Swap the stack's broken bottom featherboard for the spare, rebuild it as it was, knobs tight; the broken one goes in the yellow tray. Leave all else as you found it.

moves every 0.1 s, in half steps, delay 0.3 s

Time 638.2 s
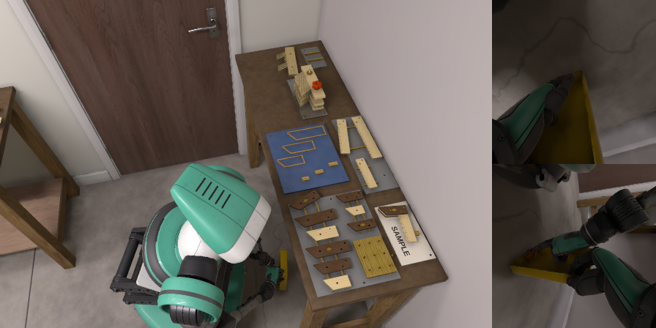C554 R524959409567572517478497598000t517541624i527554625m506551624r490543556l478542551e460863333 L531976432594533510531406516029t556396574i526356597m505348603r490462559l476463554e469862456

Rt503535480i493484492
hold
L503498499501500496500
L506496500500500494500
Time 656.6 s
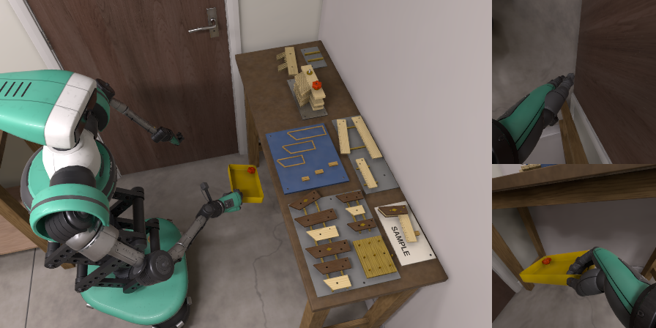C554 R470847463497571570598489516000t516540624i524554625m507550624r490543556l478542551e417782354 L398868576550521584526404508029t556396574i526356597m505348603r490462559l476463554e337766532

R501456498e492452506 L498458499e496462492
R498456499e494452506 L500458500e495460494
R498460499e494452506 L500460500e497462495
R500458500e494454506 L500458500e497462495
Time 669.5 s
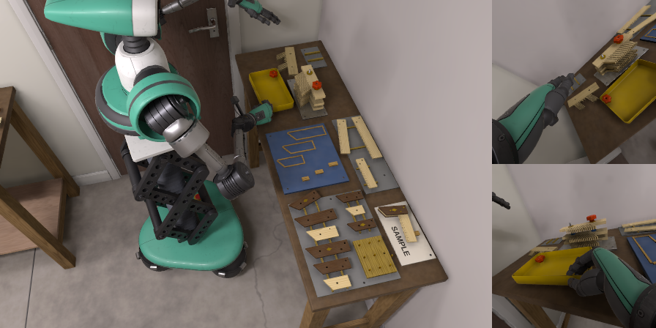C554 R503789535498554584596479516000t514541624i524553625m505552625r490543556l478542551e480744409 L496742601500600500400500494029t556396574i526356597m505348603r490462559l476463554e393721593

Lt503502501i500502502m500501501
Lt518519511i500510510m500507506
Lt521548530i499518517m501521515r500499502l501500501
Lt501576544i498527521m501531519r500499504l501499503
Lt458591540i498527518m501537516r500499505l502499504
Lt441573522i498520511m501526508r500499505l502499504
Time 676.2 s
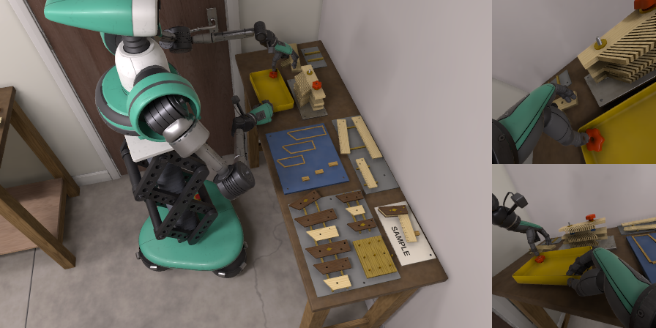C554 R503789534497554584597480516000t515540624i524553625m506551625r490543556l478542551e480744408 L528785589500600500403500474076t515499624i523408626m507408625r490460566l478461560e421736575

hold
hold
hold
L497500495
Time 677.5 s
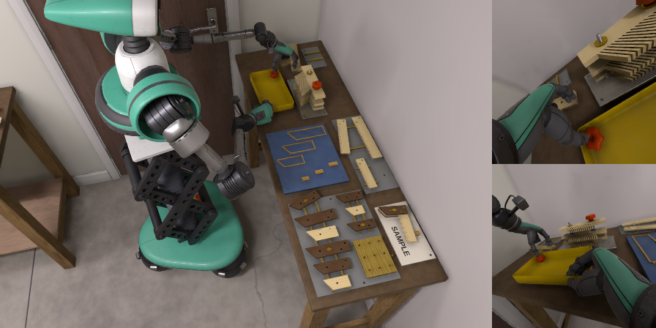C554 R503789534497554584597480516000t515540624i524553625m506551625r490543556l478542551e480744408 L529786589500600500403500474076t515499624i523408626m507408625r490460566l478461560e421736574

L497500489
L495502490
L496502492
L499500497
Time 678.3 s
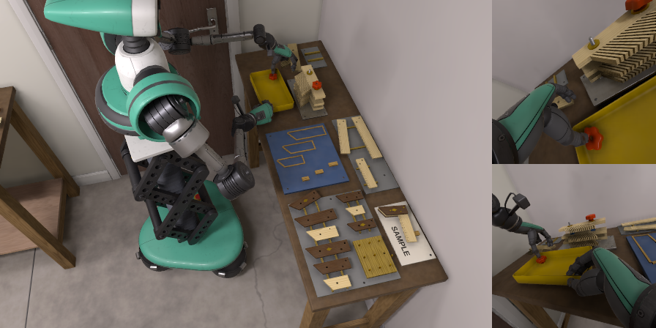C554 R503789534497554584597480516000t515540624i524553625m506551625r490543556l478542551e480744408 L528786586500600500403500474076t515499624i523408626m507408625r490460566l478461560e420738574

L497500491t500500501
L495500488
L494502486
L495502484
L494502486t501500500
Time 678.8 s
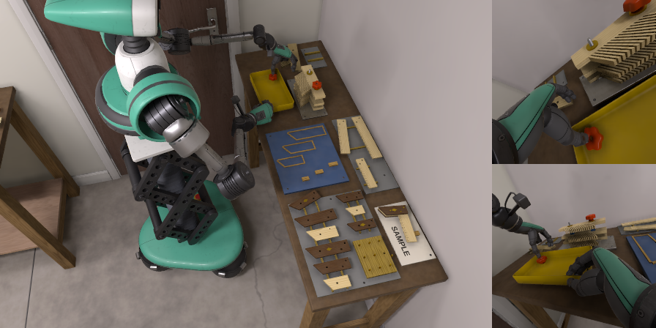C554 R503789534497554584597480516000t515540624i524553625m506551625r490543556l478542551e480744408 L527786585500600500403500474076t515499625i523408626m507408625r490460566l478461560e419738574

L495502488
L497502489t502500499
L498502493
hold
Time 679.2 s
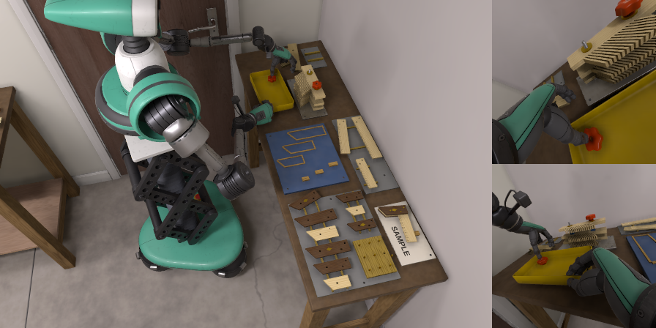C554 R503789534497554584597480516000t515540624i524553625m506551625r490543556l478542551e480744408 L526786582500600500403500474076t514499625i523408626m507408625r490460566l478461560e418739574

Lt502499500
hold
hold
L497500497
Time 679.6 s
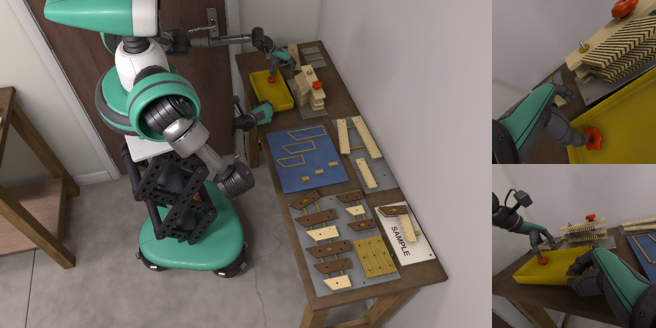C554 R503789534497554584597480516000t515540624i524553625m506551625r490543556l478542551e480744408 L526786581500600500403500474077t515499624i523408626m507408625r490460566l478461560e418739573

L496500492
L493502489t500499500
L491502487
L490502486
L491502489
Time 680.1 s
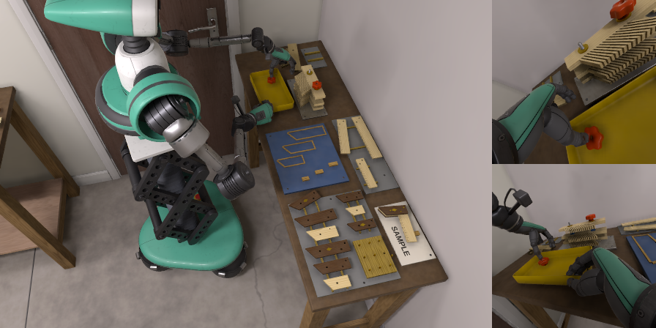C554 R503789534497554584597480516000t515540624i524553625m506551625r490543556l478542551e480744408 L525786580500600500403500474076t516499624i523408626m507408625r490460566l478461560e417739573

L494500494t501501501
L497496497
L498484499
L496472499500504500500e496490513
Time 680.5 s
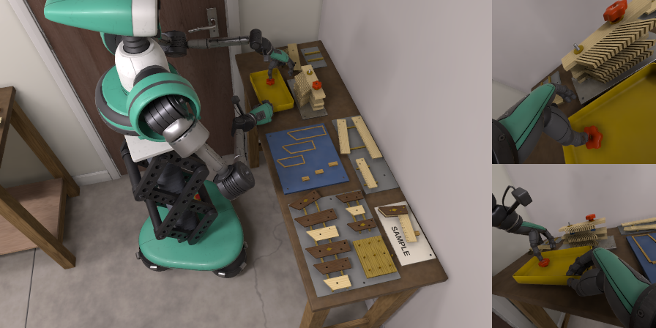C554 R503789534497554584597480516000t515540624i524553625m506551625r490543556l478542551e480744408 L524786577500600500403500474075t515498624i523408626m507408625r490460566l478461560e415740573

L485472493500512500500t499500500e483488520
L470482489500522500500t499500499
L462494486500526500500
L460500486500526500500
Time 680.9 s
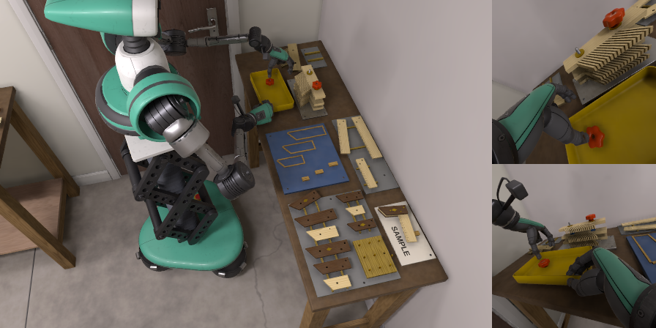C554 R503789535497554584597480516000t515540624i524553625m506551625r490543556l478542551e480744408 L523782577500600500403500476076t516499625i523408626m507408625r490460566l478461560e415740575

L465506485500524500500
L470508489498522499500
L481508492498514499500
Rt506532484m498480486 L490504497500506500500
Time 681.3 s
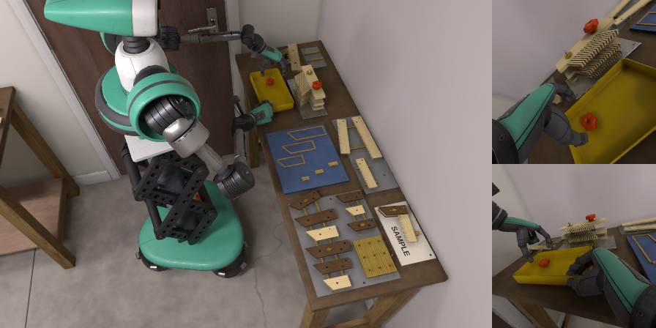C554 R503789535497554584597480516000t515540624i524553625m506551625r490543556l478542551e480744408 L515781574500600500400500494076t515499624i523408626m507408625r490460566l478461560e408738579

hold
L498500499500502500500
hold
hold
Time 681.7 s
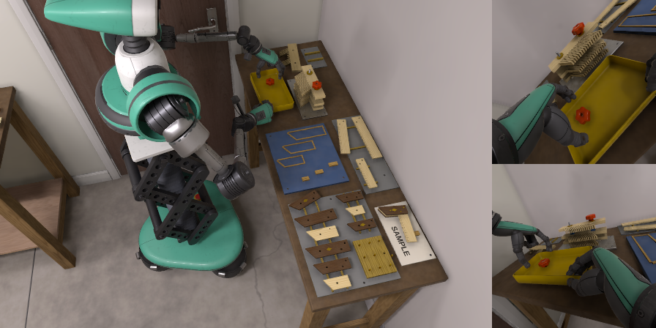C554 R503789534497554584597480516000t515540624i524553625m506551625r490543556l478542551e480744408 L512783573500600500400500503076t515499624i523408626m507408625r490460566l478461560e403737580

hold
R500500500t503517493i497489495m499490494 L502500501t500493500i500504500m500506500
Rt499500500i500499500m500499500 Lt500487500i500510500m500511500
Rt500499500i500501500m500501500 L503502499i500511500m500512500
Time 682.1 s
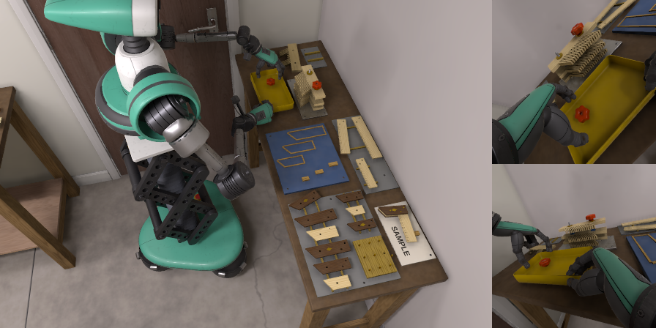C554 R503789534497554584597480516000t515540624i524553625m506551625r490543556l478542551e480744408 L512783573500600500400500504076t515499624i523408626m507408625r490460566l478461560e403737581

R500500500499500502500t501499500i500502500m501502500 L504502499500498500500t500495500i500510500m500505500
Rt501499499i500502499m500502499 L504500499t500497500i500504500m500504500
Rt501498500i500503500m500503500 L503500499t500498500i500501500
Rt501492500i500509500m500510500r500498504l501498502 Lt501488499i500504499m500507499r500500498l501500498
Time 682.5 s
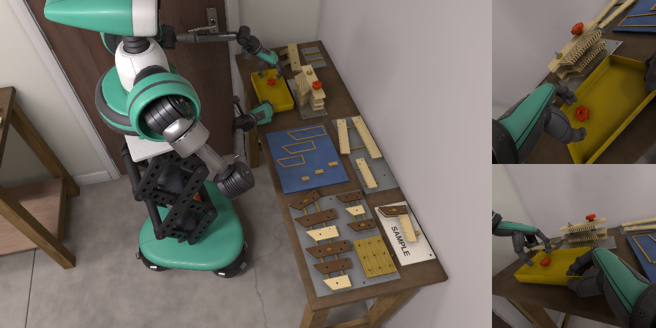C554 R503789535497554584597480516001t514537625i524554625m505552626r490543556l478542551e480744408 L512783573500600500400500504054t515487624i523417626m507419625r490460566l478461560e403737580

R499496497t500487500i500514501m501515500l500499502 Lt500499500i500501500m500501500r500501500l501500500
R499482497m501514500r500498507l500499504 Lr500500501
R499464496l500499503 Lr500500501l500500501
R500448485t500497500l501497504
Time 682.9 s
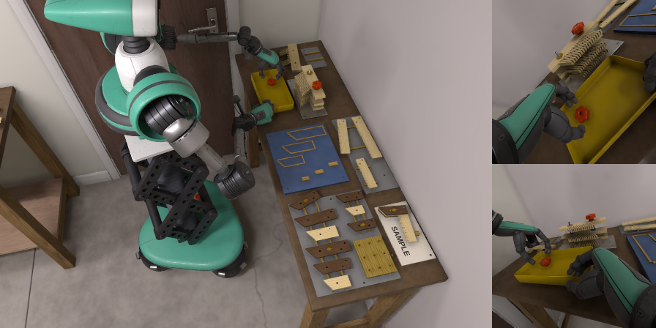C554 R503789535497554584597481516012t515533624i524560625m505559625r490542557l478541552e481744408 L513784572500600500400500503044t515481624i523422625m506423625r490460565l479461559e404738580

R499442468500498500500r500500502l501498503
R500444454500494500500r500500502l501499504
R501452444500490500500r500500502
R504456439500488500500r500500502
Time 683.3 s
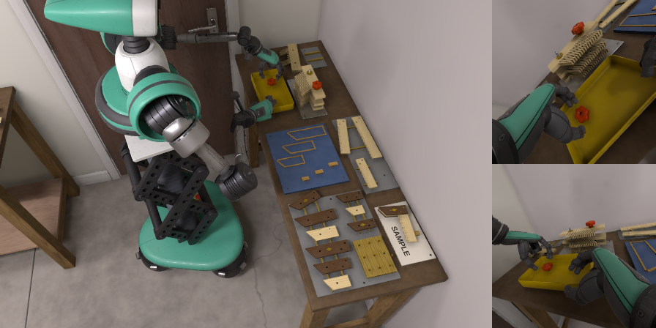C554 R503781532497554584597481516031t515524624i524570626m506570625r490541563l479539556e482741406 L513784573500600500400500503049t515485624i523421626m507421625r490460566l479461560e404738580

R505460437500488500500
R504466434502488501500
R502472432502488501500
R503480430500488500500
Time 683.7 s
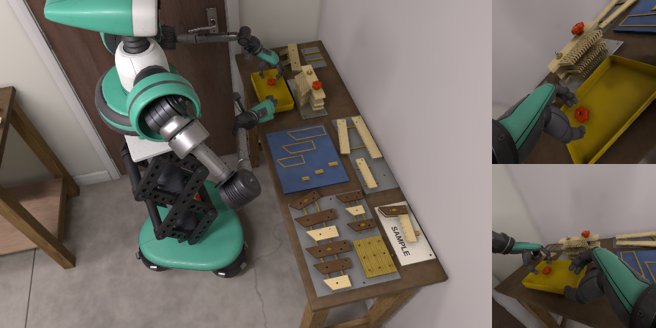C554 R503771520491554583595480523032t515523624i524570626m506570625r490541566l479539559e485732393 L513784572500600500400500503049t515485624i523421626m507421625r490460566l479461560e404738580

R505484430500488500500
R507490437500490500500
R505494449500492500500
R503498471
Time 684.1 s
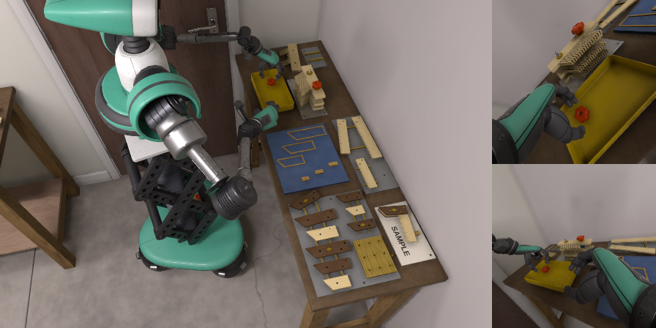C554 R504766505485554583593480530032t515523624i524570626m506570625r490541566l479539559e482720379 L513784572500600500400500503049t515485624i523421626m507421625r490460566l479461560e404738580

hold
R500500500
hold
hold
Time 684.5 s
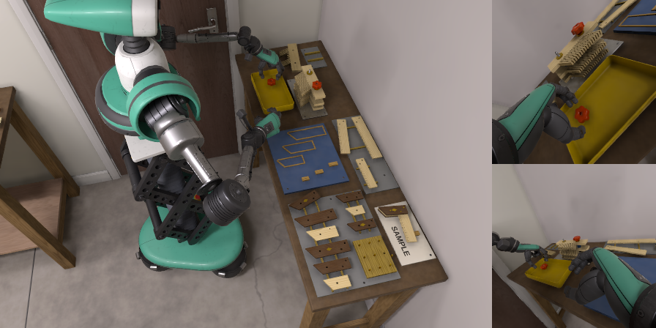C554 R505765496481554582592480534032t515523624i524570626m506570625r490541566l479539559e478712371 L513783572500600500400500503049t515485624i523421626m507421625r490460566l479461560e404738580

L504502499
L506506500
L504516499
L500524500
L500526500
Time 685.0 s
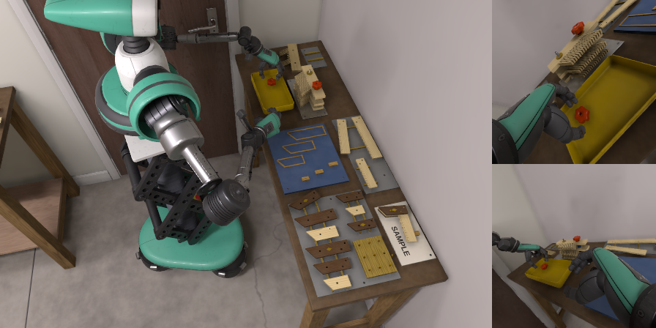C554 R505765496481554582592480534032t515523624i524570626m506570625r490541566l479539559e478712371 L513784572500600500400500503049t515485624i523421626m507421625r490460566l479461560e404738580

L500522500
L500514500
L500508500
L500504500
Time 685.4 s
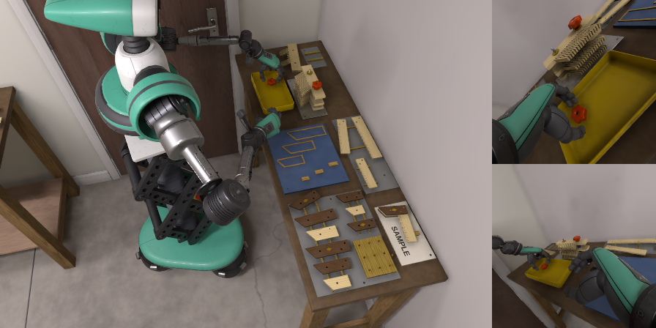C554 R505765496481554582592480534032t515523624i524570626m506570625r490541566l479539559e478712371 L514789572500600500400500503049t515485624i523421626m507421625r490460566l479461560e405739579

hold
hold
hold
L504500499500504500500t500495500i500505500m500505500
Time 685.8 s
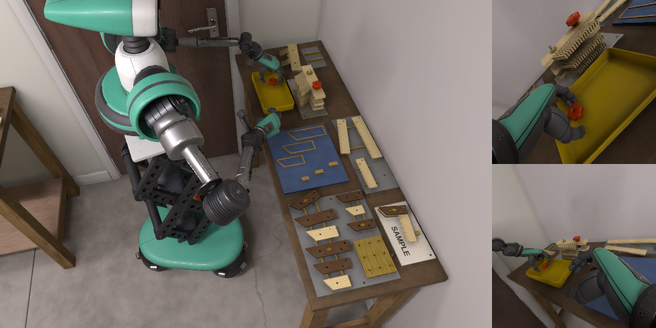C554 R505765496481554582592480534032t515523624i524570626m506570625r490541566l479539559e478712371 L513790572500600500400500503049t515485624i523421626m507421625r490460566l479461560e405739578

L507500498500506500500
L506498500t500495500i500506500m500505500
Lt500496500i500506500m500505500
Lt500496500i500506500m500505500
Li500506500m500505500
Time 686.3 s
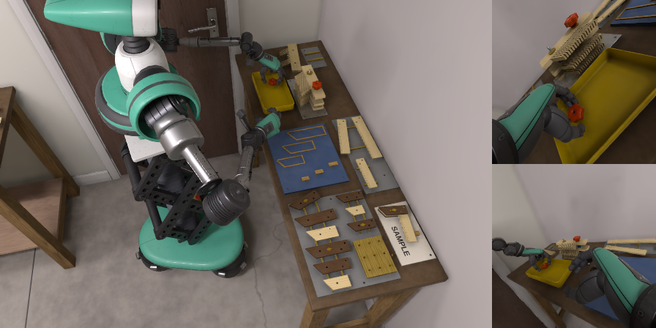C554 R505765496481554582592480534032t515523624i524570626m506570625r490541566l479539559e478712371 L514791572500600500400500506041t515481624i523425626m506426625r490460566l479461560e406739578

Lt500500501i500506500m500505500
Lt500497499i500503499m500502499
Lt501487497i499506498m500504498r500500498l500500498
Lt502477494i499508497m499507497r500500497l501500497
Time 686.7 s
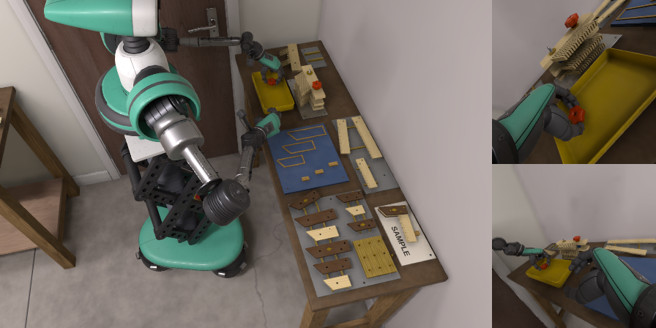C554 R505765496481554582592480534032t515523624i524570626m506570625r490541566l479539559e478712371 L515790572500600500400500506033t515479624i524431626m506431626r490460566l479461560e406739578

Lt502476494i499510497m499509497
Li499512497m499511497r500500497l501499497
Lm500511496r500500497
Ll500500498
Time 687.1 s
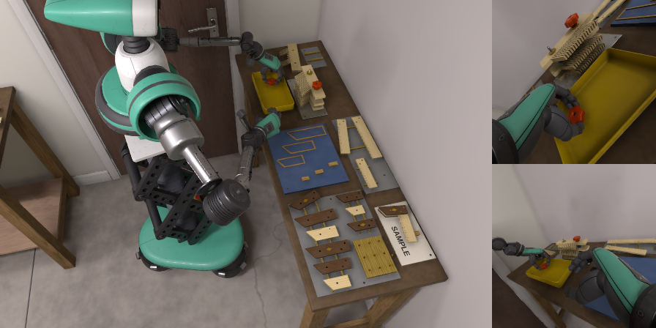C554 R505765496481554582592480534032t515523624i524570626m506570625r490541566l479539559e478712371 L515790572500600500400500505030t515477624i524433625m506432625r490460564l479461558e406739578

L500496500r500500497l500500498
L500480500
L500458500r500499497l500499498
L503436497500496500500
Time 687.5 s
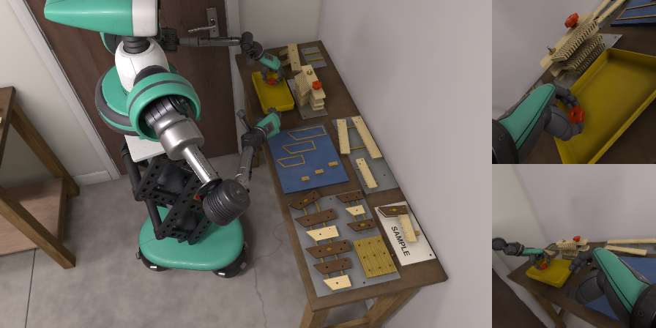C554 R505765496481554582592480534032t515523624i524570626m506570625r490541566l479539559e478712371 L515790572500600500400500505029t515476624i524433625m506432625r490460561l479460555e406739578

L504424493500490500500
L510420488499486502500t503477494r499499498l500499498
L516420482499484502500
L522422477500482500500
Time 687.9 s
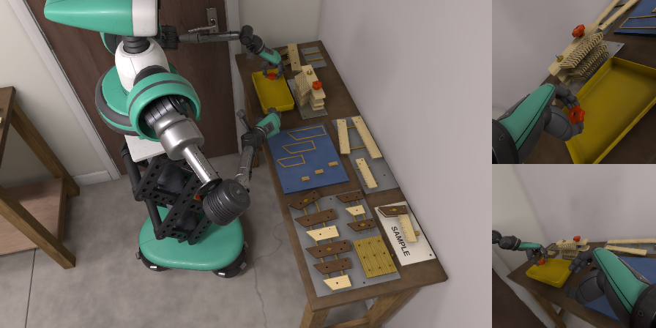C554 R505765496481554582592480534032t515523624i524570626m506570625r490541566l479539559e478712371 L515780572501600500400501503029t515477624i524433625m506432625r490459558l479460553e406738580

L522426475500482500500r500498499
L520434475500484500500
L520446477500486500500
L512470487
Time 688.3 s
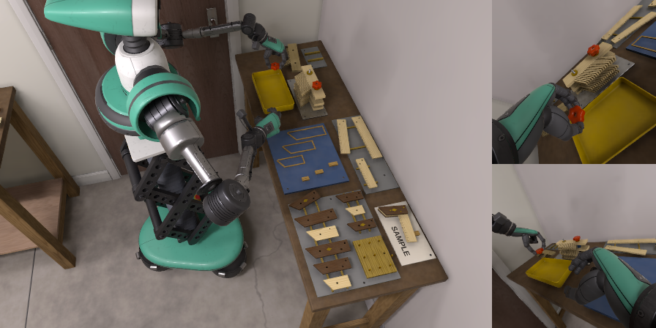C554 R505765496481554582592480534032t515523624i524570626m506570625r490541566l479539559e478712371 L518764568500600500400500491029t515476624i524433625m506432625r490459556l478459551e411735580

L504490495
hold
L500500500500500500500
hold
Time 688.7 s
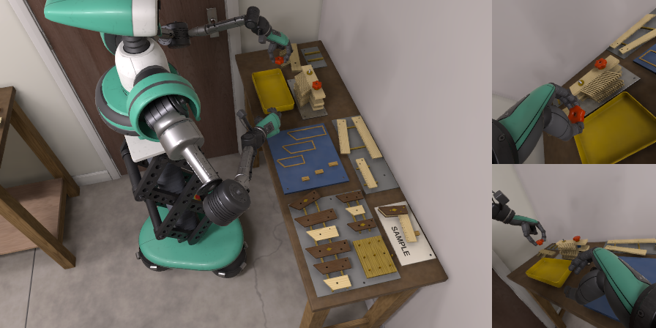C554 R505765496481554582592480534032t515523624i524570626m506570625r490541566l479539559e478712371 L522755564500600500401500483029t515476624i524433625m506432625r490457556l478459551e419734578

B505499501
B513497502
B523494503
B530492504
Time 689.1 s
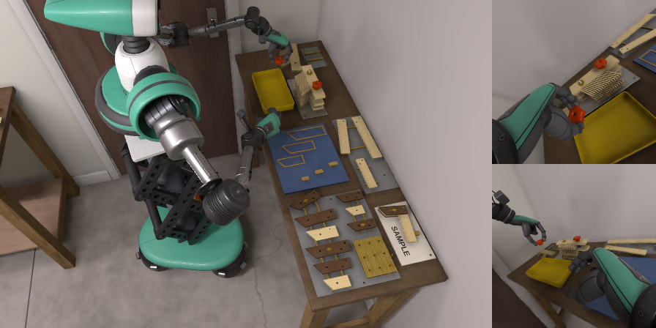C554 R505765496481554582592480534032t515523624i524570626m506570625r490541566l479539559e478712371 L522755564500600500401500483029t515476624i524433625m506432625r490457556l478459551e419734578

B535491505
B536491505
B535491505
B531492504
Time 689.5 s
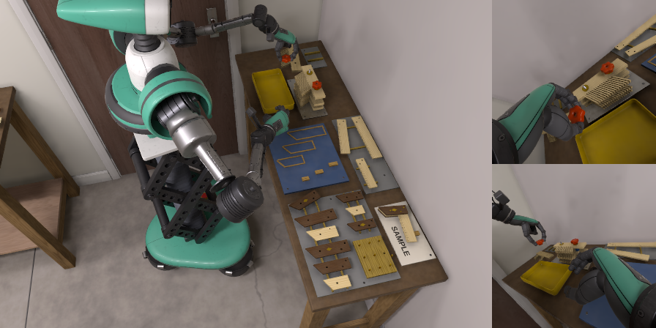C554 R515765499480554582591480535032t515523624i524570626m506570625r490541566l479539559e487712373 L531755567500600500402500482029t515476624i524433625m506432625r490457556l478459551e426734580

B525494504
B517496502
B508498501
R494496500500500500500
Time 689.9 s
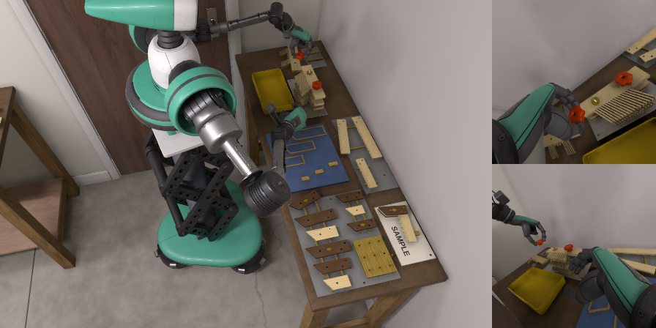C554 R530765503479554581591480537032t515523624i524570626m506570625r490541566l479539559e504712376 L545755571500600500402500481029t515476624i524433625m506432625r490457556l478459551e440734583

hold
hold
hold
hold
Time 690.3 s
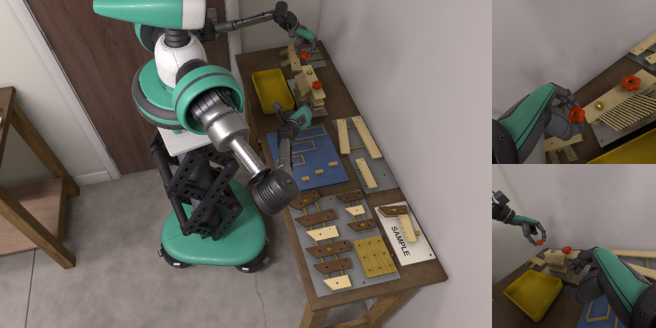C554 R533765504479554581591481537032t515523624i524570626m506570625r490541566l479539559e509712378 L548755572500600500402500480029t515476624i524433625m506432625r490457556l478459551e444734583

hold
hold
hold
L506500487
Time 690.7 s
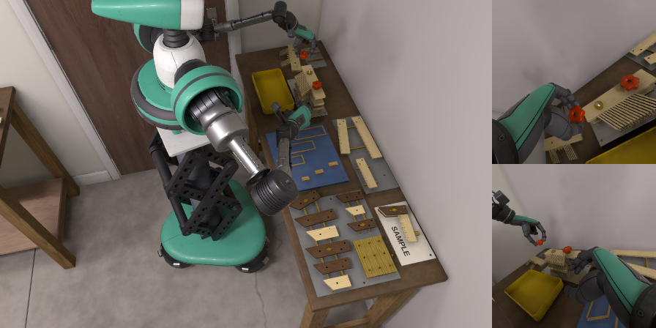C554 R533765504479554581591481537032t515523624i524570626m506570625r490541566l479539559e509712378 L547755572500600500402500480029t515476624i524433625m506432625r490457556l478459551e444734583

L519502472
L529508459500498500500
L533514454
L523522465500498500500
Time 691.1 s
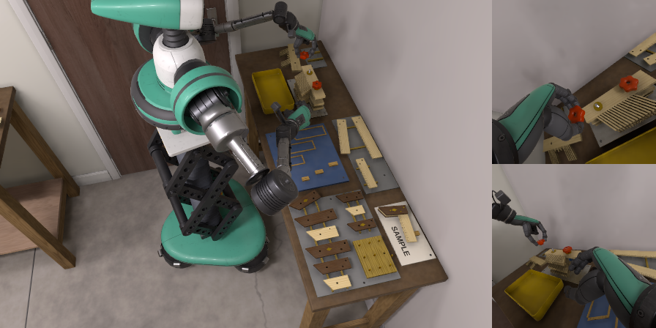C554 R532764504479554581591480537032t515523624i524570626m506570625r490541566l479539559e509712378 L548755571500600500402500480029t515476624i524433625m506432625r490457556l478459551e445734583

L512526483t503477493i497512496
L502522494
L501514498
hold
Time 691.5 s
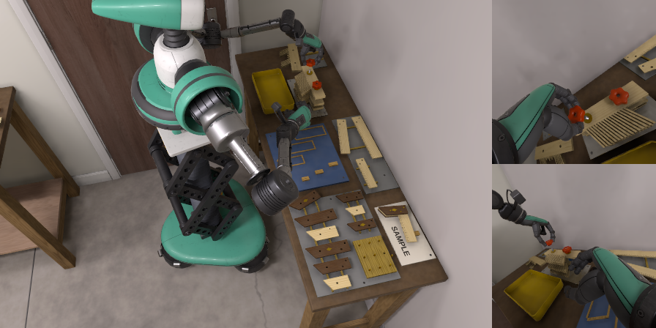C554 R533765504479554581591481537032t515523624i524570626m506570625r490541566l479539559e509712378 L554759563500600500402500479029t515476624i524433625m506432625r490457556l478459551e451735578

hold
hold
L498502499
L497506497
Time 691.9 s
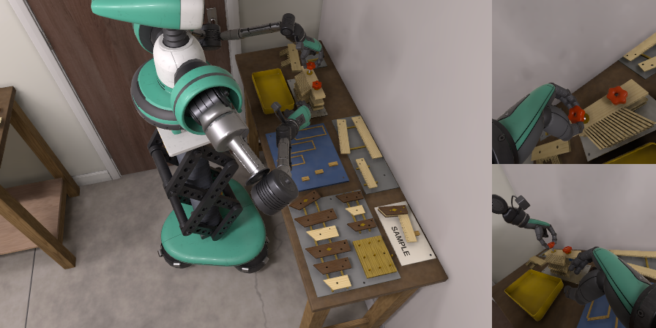C554 R532765504479554581591480537032t515523624i524570626m506570625r490541566l479539559e509712378 L554761563500600500402500479029t516476624i523433625m506432625r490457556l478459551e451736577

L497508497
L500508500
L500506500
L500506500
L500506500
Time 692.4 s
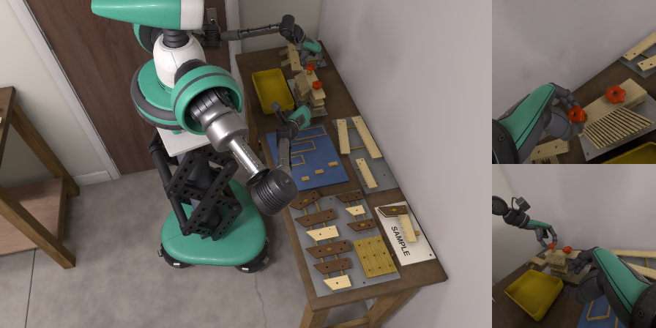C554 R532765504479554581591480537032t515523624i524570626m506570625r490541566l479539559e509712378 L554763562500600500402500479029t516476624i523433625m506432625r490457556l478459551e450737577

L500506500
hold
hold
hold
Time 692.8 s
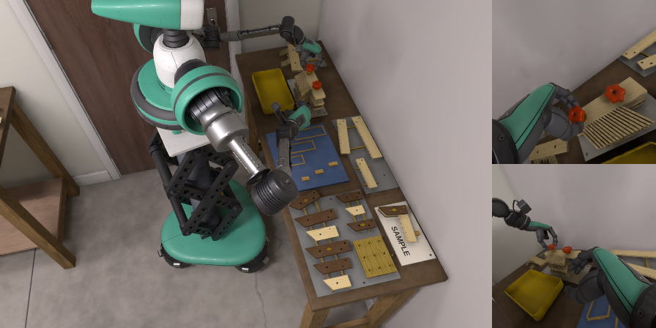C554 R532765504479554581591480537032t515523624i524570626m506570625r490541566l479539559e509712378 L554764562500600500402500479029t516476624i523433625m506432625r490457556l478459551e450737577

L500502500
L500506500
hold
Lt501477493i499512497m500510497
hold
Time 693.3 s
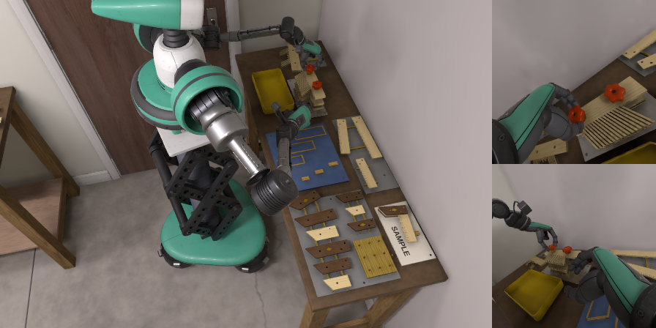C554 R532765504479554581591480537032t515523624i524570626m506570625r490541566l479539559e509712378 L554765562500600500402500479029t516476624i523433625m506432625r490457556l478459551e449737577

L500500500
hold
L500502500
L500504500
L500506500
L500508500500506500500
L500508500499544502500
L500508500499578502500
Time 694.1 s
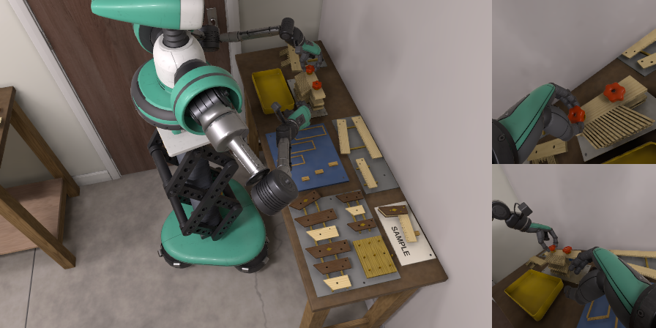C554 R532765504479554581591480537032t515523624i524570626m506570625r490541566l479539559e509712378 L554765562500600500402500479029t516476624i524433625m506432625r490457556l478459551e449737577

L500508500500562500500
hold
hold
hold
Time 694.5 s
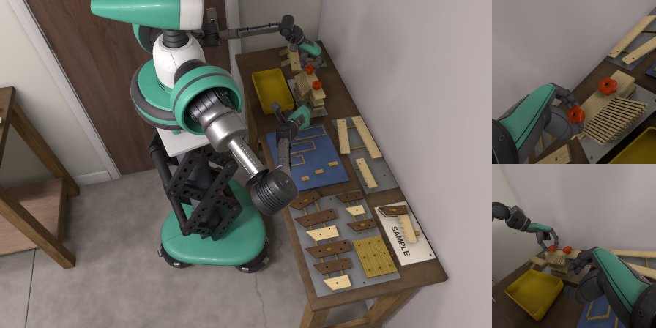C554 R532764504479554581591480537032t515523624i524570626m506570625r490541566l479539559e509712378 L554766562500600500400500507029t515476624i524434625m506432625r490457556l478459551e449735580

L499504497t500488498i499505499m500505499
L495500488t501500500i500500501m500501500
L489500461t500501500i500499500m500499500
L490500443t501502500i500498500m500499500
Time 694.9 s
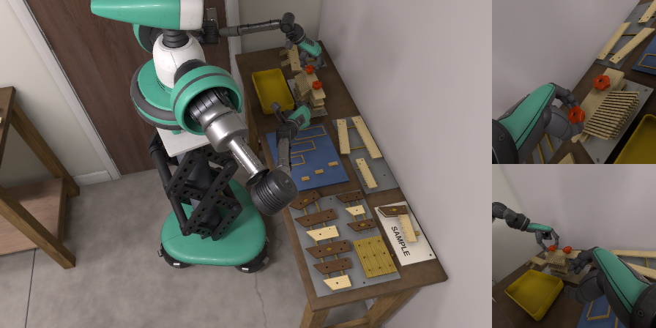C554 R532765504479554581591480537032t515523624i524570626m506570625r490541566l479539559e509712378 L554766562501600500402501518029t515477624i524434625m506432625r490457556l478459551e449734580

L518498483t500503500i500497499m500500499
L543498545t500505500i500493500m500495500r500502504l500500502
L525500587500498500500t500503500r500501504l500501503
L488502595i500495500r500502507l501502506
